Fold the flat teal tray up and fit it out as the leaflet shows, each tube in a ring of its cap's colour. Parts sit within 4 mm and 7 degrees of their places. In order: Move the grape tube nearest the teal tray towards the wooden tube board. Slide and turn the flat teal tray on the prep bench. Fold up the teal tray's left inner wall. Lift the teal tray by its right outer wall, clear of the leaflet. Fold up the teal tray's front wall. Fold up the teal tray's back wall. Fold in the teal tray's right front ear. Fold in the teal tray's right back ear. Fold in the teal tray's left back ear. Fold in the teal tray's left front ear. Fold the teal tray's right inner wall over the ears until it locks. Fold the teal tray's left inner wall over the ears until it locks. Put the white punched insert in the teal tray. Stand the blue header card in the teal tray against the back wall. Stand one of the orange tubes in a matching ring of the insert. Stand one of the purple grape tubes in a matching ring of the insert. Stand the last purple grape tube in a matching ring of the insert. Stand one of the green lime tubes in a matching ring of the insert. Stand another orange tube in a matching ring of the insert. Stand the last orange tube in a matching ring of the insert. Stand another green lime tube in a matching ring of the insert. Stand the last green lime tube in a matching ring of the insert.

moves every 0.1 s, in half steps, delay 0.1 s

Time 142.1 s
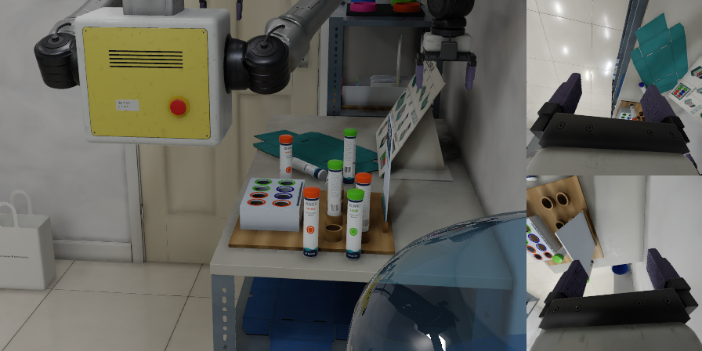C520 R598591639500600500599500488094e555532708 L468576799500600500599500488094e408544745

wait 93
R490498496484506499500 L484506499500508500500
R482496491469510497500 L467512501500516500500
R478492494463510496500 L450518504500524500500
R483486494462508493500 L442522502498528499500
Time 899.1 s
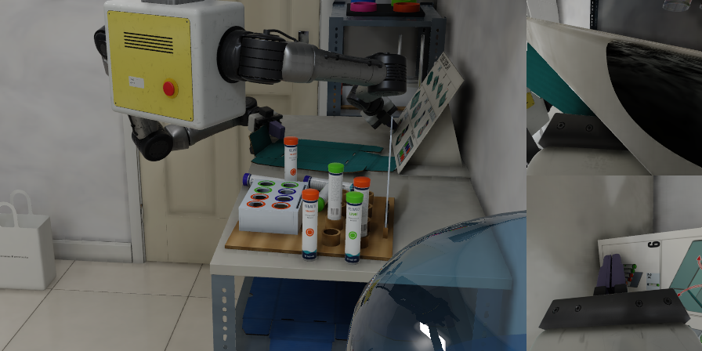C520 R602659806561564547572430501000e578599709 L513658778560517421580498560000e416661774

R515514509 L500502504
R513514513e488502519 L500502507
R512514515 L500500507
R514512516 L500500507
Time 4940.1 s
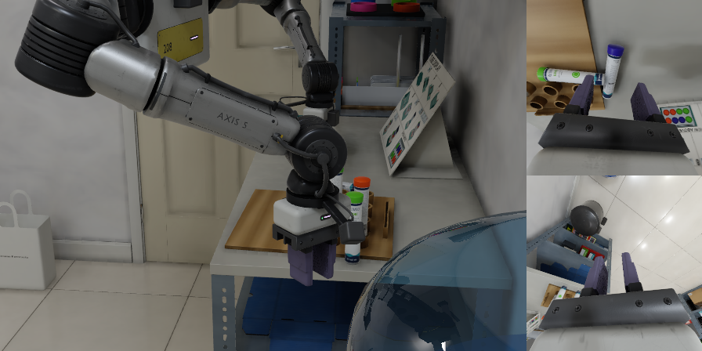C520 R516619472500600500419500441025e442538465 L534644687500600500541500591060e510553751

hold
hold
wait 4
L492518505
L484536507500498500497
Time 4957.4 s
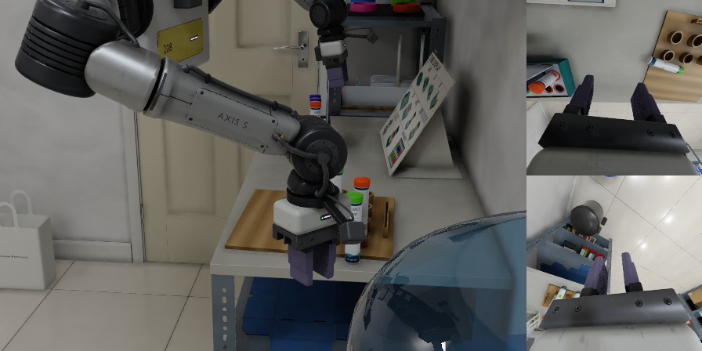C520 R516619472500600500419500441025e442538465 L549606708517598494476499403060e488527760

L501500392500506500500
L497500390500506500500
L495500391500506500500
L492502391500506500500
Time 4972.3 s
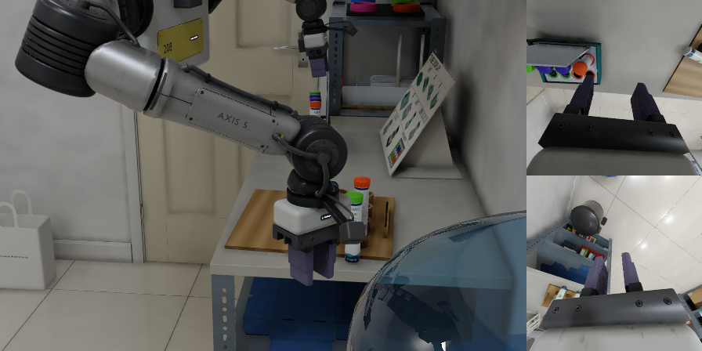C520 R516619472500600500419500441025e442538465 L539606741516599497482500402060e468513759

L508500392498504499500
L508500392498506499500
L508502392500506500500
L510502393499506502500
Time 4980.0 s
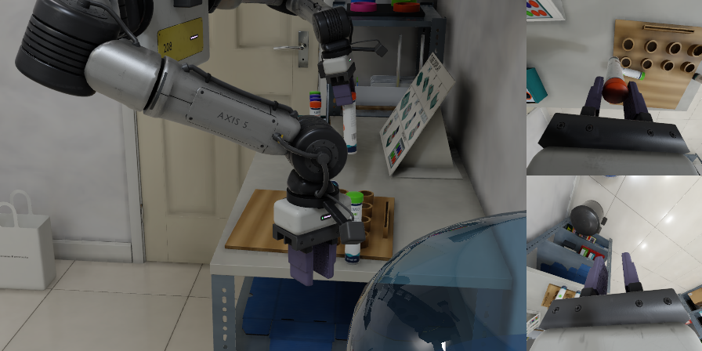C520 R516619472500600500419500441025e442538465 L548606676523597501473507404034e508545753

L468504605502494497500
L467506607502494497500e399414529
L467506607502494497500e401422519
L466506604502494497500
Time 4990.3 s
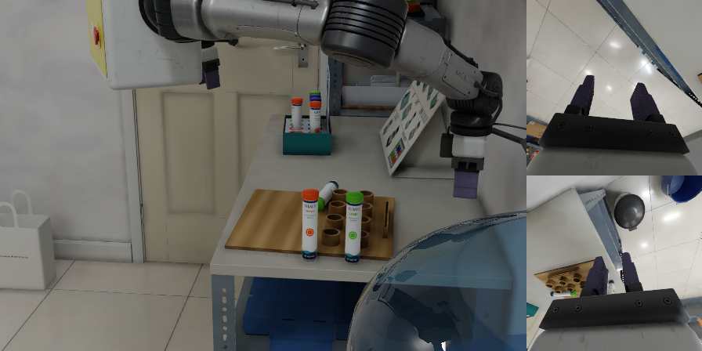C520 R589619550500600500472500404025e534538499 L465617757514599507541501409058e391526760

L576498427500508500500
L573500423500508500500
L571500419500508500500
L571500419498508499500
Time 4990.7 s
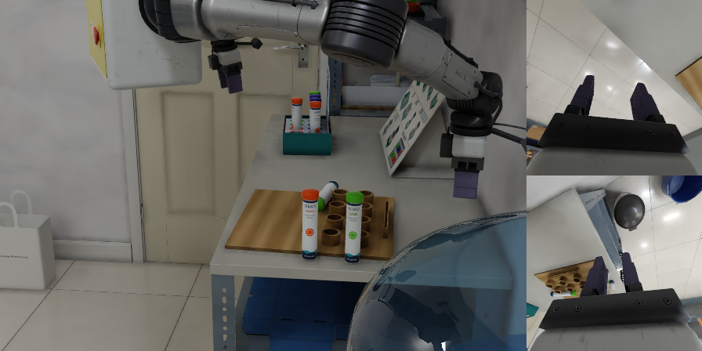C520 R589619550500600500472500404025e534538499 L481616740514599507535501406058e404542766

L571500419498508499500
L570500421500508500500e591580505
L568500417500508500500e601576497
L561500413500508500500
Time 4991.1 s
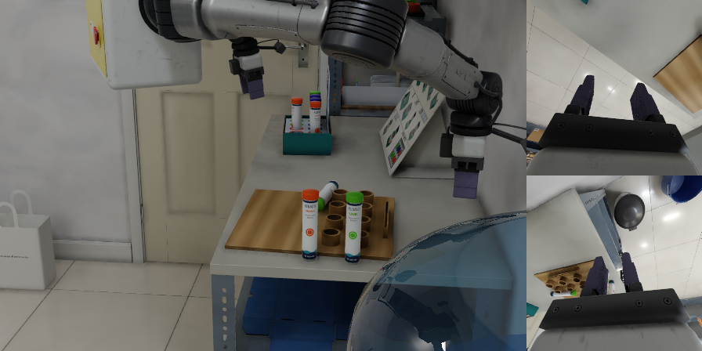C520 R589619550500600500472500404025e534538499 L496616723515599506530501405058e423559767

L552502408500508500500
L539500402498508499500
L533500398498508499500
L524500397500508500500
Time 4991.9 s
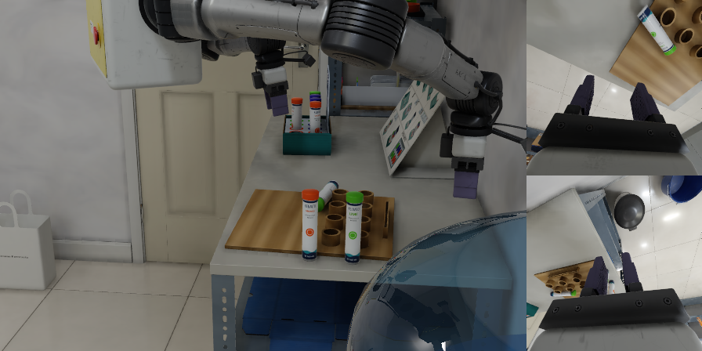C520 R589619550500600500472500404025e534538499 L509616679516599504518501402058e465585749

L514502394498508499500e599512432
L516500395500508500500e608482435
L518498396500508500500e609466431
L516500395498508499500e594478420
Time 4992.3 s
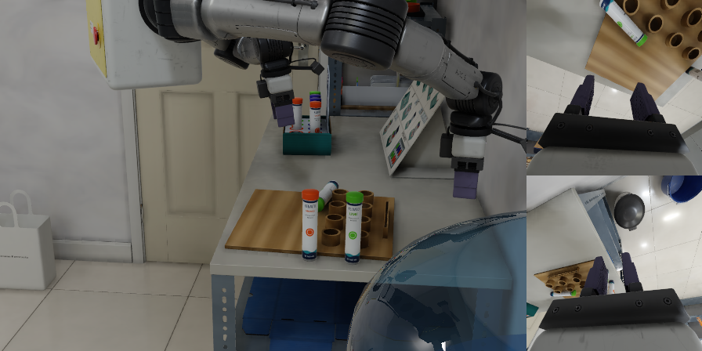C520 R589619550500600500472500404025e534538499 L513616656516599503512501401058e488583733

L514500394498508499500e586478414
L514500394500508500500e574486407
L518498396500508500500e558500402
L516500395498508499500e545508401
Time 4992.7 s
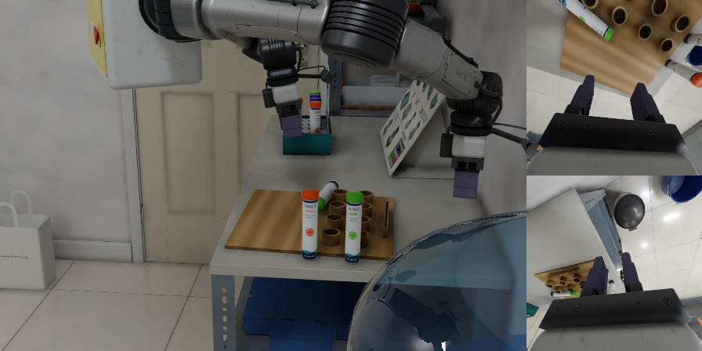C520 R589619550500600500472500404025e534538499 L516616633517599502507501400058e504581713

L513500395498508499500e538506401
L515500396500508500500e533502398
L516500395500508500500e527500399
L516500395498508499500e520496399
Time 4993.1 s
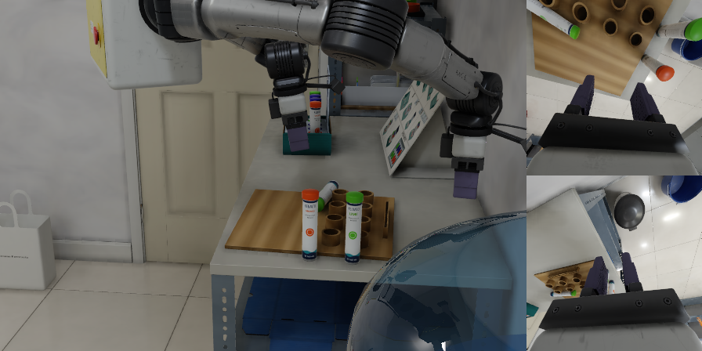C520 R589619550500600500472500404025e534538499 L519616610517599501501501400058e511582690

L514500398498508499500e513494402
L515506408498508499500e506496414
L512516423498506499500e501500430
L508528453
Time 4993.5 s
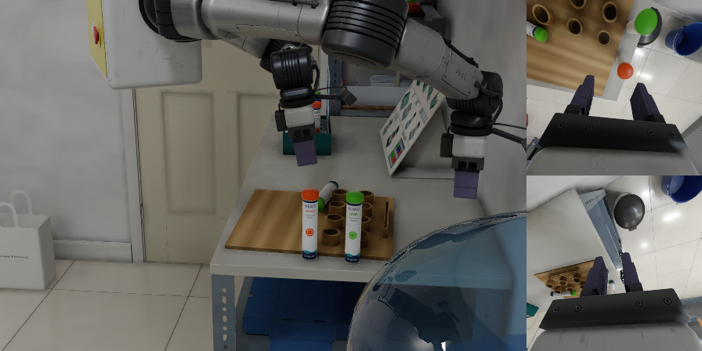C520 R589619550500600500472500404025e534538499 L522618590517598500495500400058e513581671

L504532479500502500500
L500522496
L500508500
hold
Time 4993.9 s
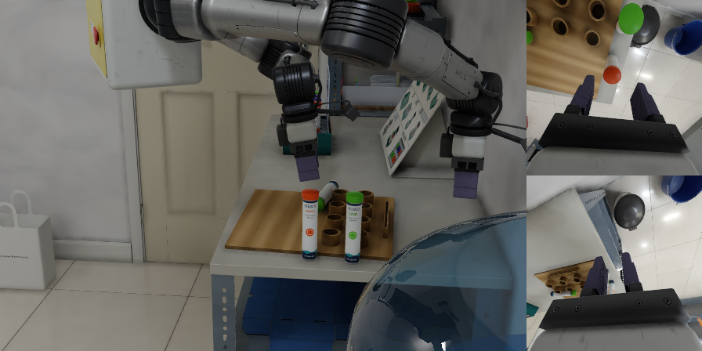C520 R589619550500600500472500404025e534538499 L522622587517598500495500400058e512582668

hold
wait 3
L499522502
L498542503500500500497
L497550505
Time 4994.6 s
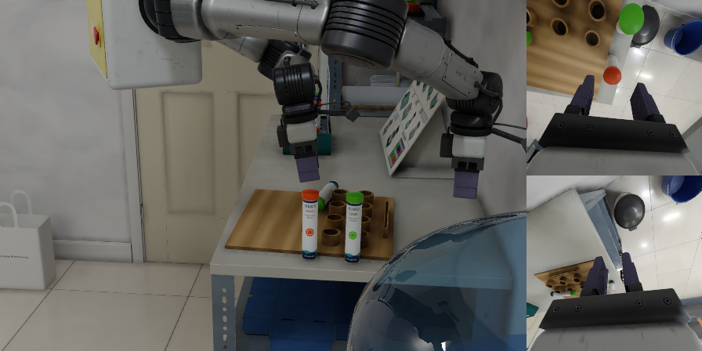C520 R589619550500600500472500404025e534538499 L522626587517598500495500400058e511584669

L498548503
L501544503
L500536500
L500522500
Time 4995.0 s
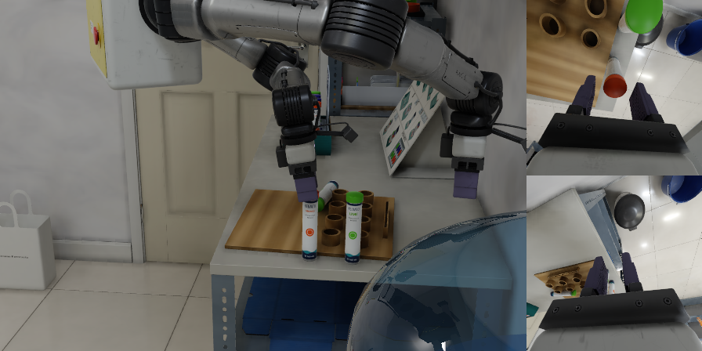C520 R589619550500600500472500404025e534538499 L522635588517598499495500400055e508589669

hold
hold
L500498500500500500474
hold
hold
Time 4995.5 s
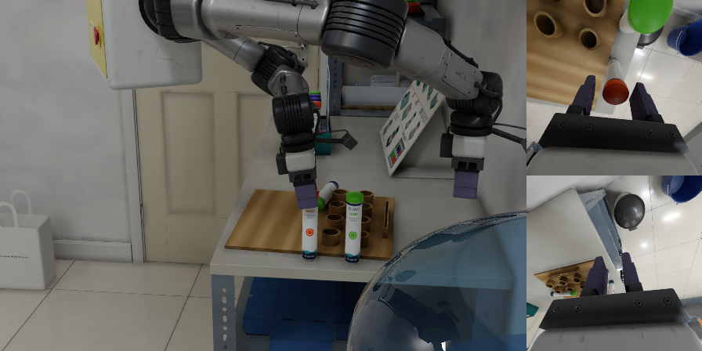C520 R589619550500600500472500404025e534538499 L522637588517598499495500400055e508589669

hold
hold
hold
hold
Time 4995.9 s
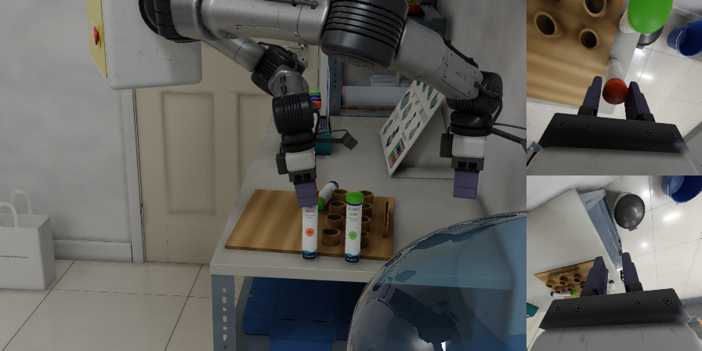C520 R589619550500600500472500404025e534538499 L522637588517598499495500400034e508589669

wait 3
L500480500500500500504
L500458504e513478506
L500450523
L498454548
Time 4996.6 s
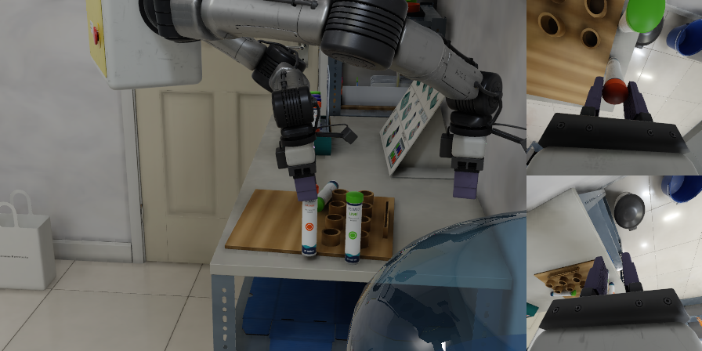C520 R589619550500600500472500404025e534538499 L522631588517598499494500400034e510586672

L496470575501500498500
L496484594502500497500
L495492603504500498500e494488597
L493494606504500498500e490484600
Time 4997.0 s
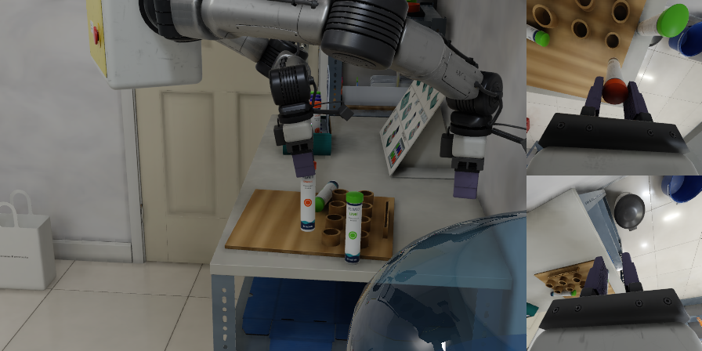C520 R589619550500600500472500404025e534538499 L521626606519598500495501400034e510584690

L493494606504500498500
L493494606
L496494606504500498500
L496496606
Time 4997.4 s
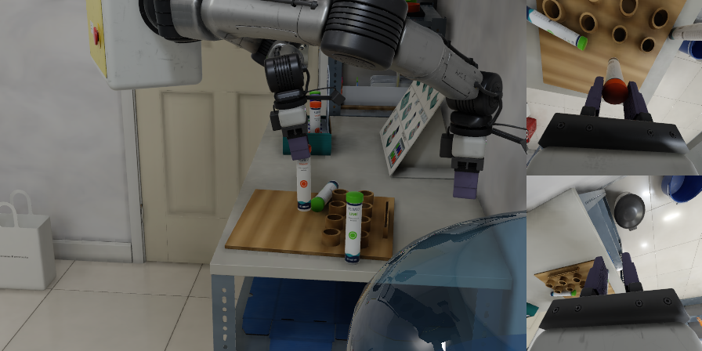C520 R589619550500600500472500404025e534538499 L520624629521598502494503400034e505581712

L494494605504500498500e457474596
L493494606e450468596
L495494607502500497500e442466594
L495494607502500497500e435466589
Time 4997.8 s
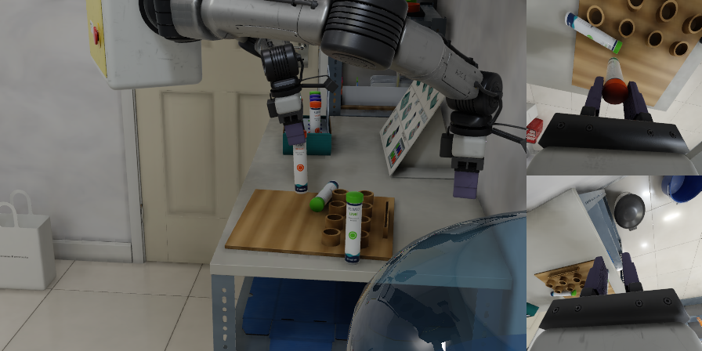C520 R589619550500600500472500404025e534538499 L519623652523597504494505400034e494574733

L494494605504500498500e431466584
L494494605504500498500e425464579
L494494605
L493494606504498498500
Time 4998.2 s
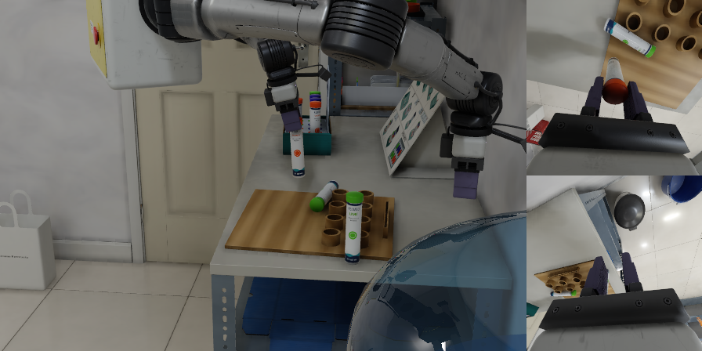C520 R589619550500600500472500404025e534538499 L518622675525597506494507400034e477567751

L493494606
L496494606502500497500
L496494606502500497500e412460544
L493494606504500498500
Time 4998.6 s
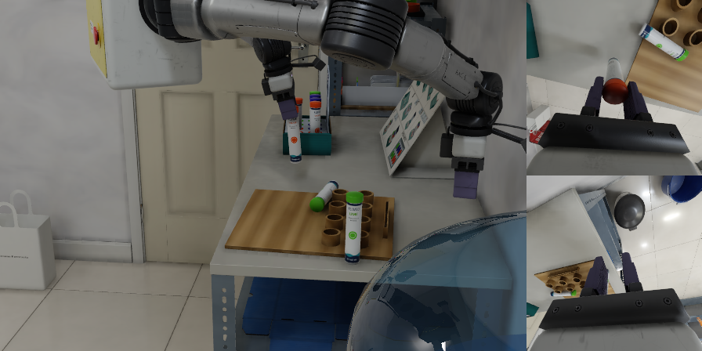C520 R589619550500600500472500404025e534538499 L516620698527596507495509401034e458559762

L493492606504500498500
L494492605504500498500
L494494605502500497500
L493494606502500497500
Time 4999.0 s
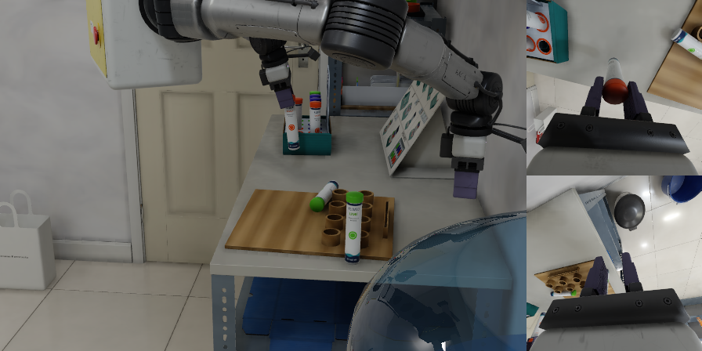C520 R589619550500600500472500404025e534538499 L515619721529595509495511401034e440553768

L493494606504500498500
L494492605504498498500
L496492606502498497500
L495494603502500497500
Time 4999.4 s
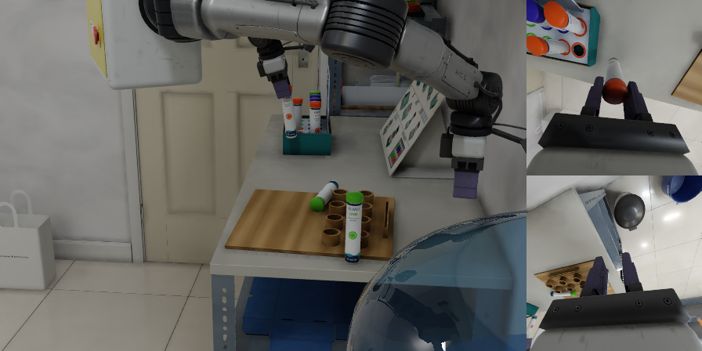C520 R589619550500600500472500404025e534538499 L514618744530595511496513401034e427548769

L500498594504500498500
L508504578504500498500e494488501
L519514549e513496501
L526516523
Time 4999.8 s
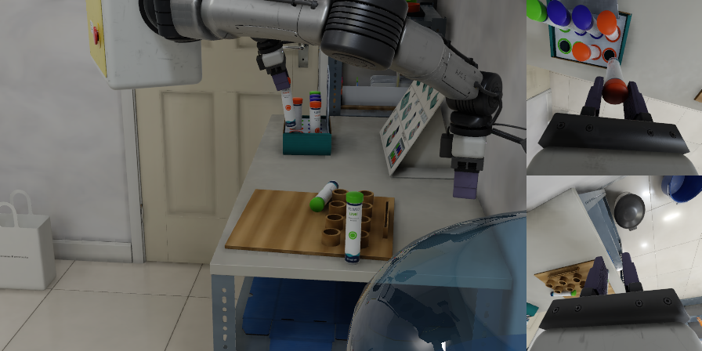C520 R589619550500600500472500404025e534538499 L515618763532594513496515401034e425547769

L518514504
hold
hold
hold
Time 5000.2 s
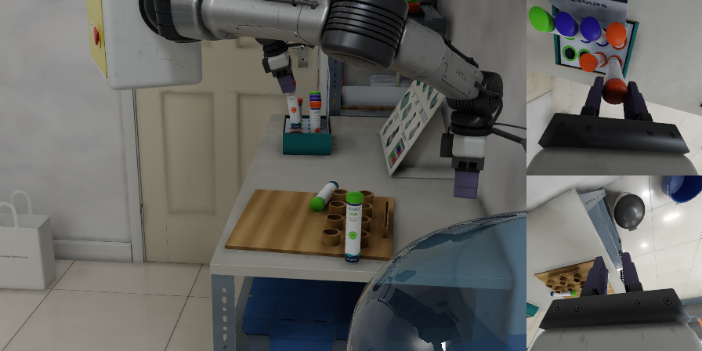C520 R589619550500600500472500404025e534538499 L518620764532594513496515401034e427548769

hold
hold
hold
L503508499
L504518498
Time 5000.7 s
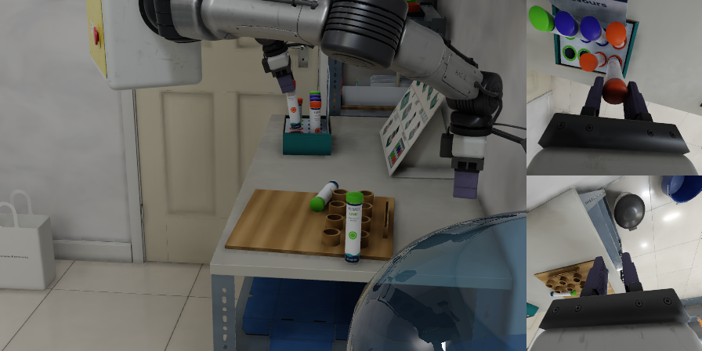C520 R589619550500600500472500404025e534538499 L518621764532594513496515401034e428548769

L500518496
L496512495
L495510497499498502500
L497510501498498503500
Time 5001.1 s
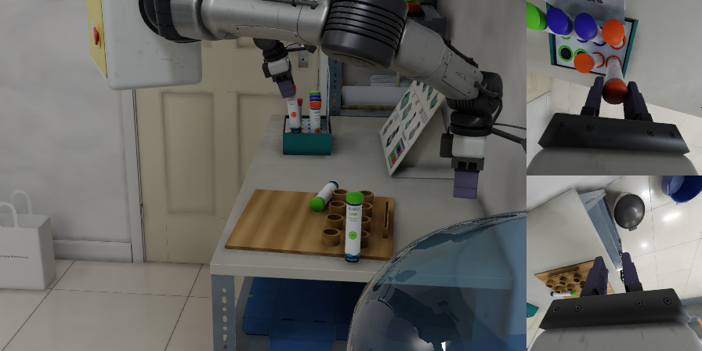C520 R589619550500600500472500404025e534538499 L518624763532594513496515401034e429549769

L507510507493500507500
L514512511490502513500
L521518515488500516500
L521528515487500518500
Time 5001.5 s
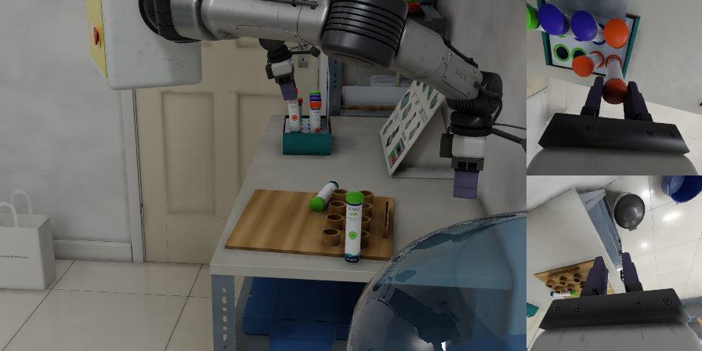C520 R589619550500600500472500404025e534538499 L520627765524597507495508400034e434550768

L514538508492500514500
L507540504496500507500
L501534503
L500522500
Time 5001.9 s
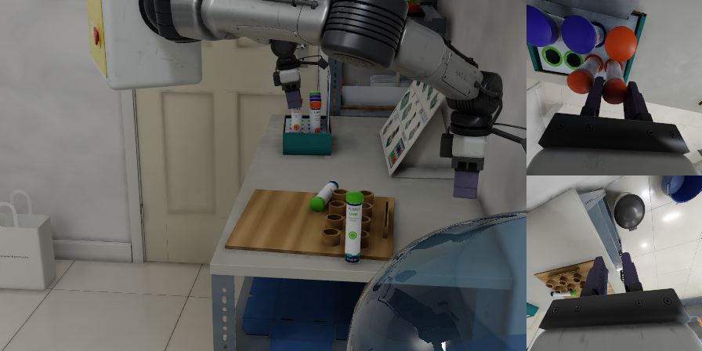C520 R589619550500600500472500404025e534538499 L522635767517599502495503400034e441554767

L500510500
hold
hold
hold
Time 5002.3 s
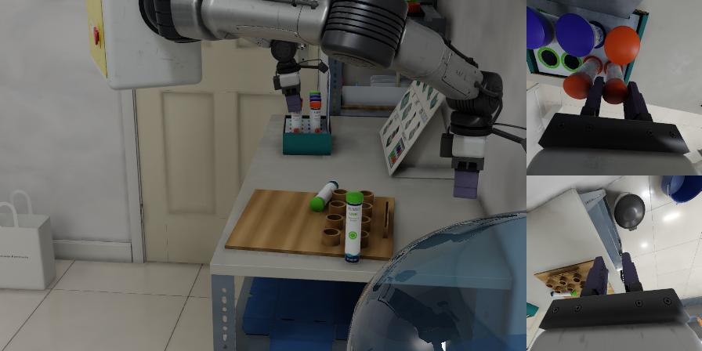C520 R589619550500600500472500404025e534538499 L522636767517598502495503400034e441555767

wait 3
L500502500500500500510
L500502500500500500505
hold
hold
